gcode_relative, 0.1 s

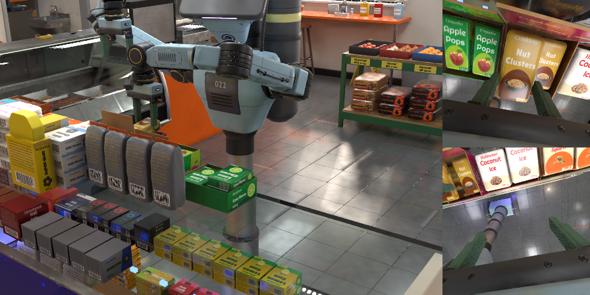R 288 -300 342, -1 0 -100, 0 -100 0, 110. L 390 -82 175, 2 0 -100, -1 -100 0, 58. Camera 1570 1126 702, -74 -57 -35, -61 80 -2

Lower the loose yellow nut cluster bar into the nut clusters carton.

T2 G91 G1 X0.1 Y-0.1 Z-8.1 A-0.2 B0.0 C0.0 S48.5
